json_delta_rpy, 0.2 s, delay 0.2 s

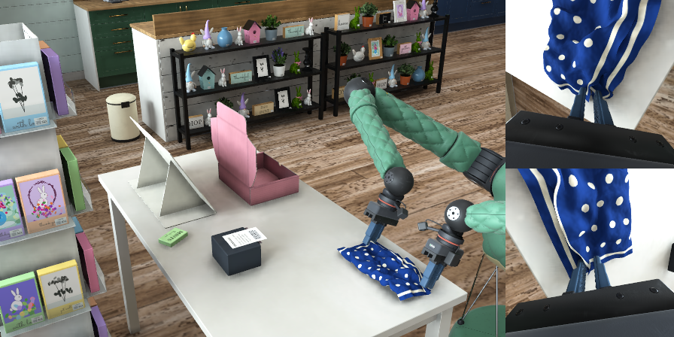R 687 -94 20, 47 4 -88, 88 8 47, 16. L 667 151 20, 47 4 -88, -88 -7 -47, 16. Base. Camera 1584 1092 954, -36 -83 -42, -91 40 -2

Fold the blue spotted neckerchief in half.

{"right": {"position": {"x": -10.0, "y": 4.0, "z": 32.3}, "rotation": {"roll": -1.1, "pitch": 0.4, "yaw": 3.0}}, "left": {"position": {"x": 3.8, "y": -0.3, "z": 32.2}, "rotation": {"roll": -0.8, "pitch": 1.5, "yaw": 3.5}}}
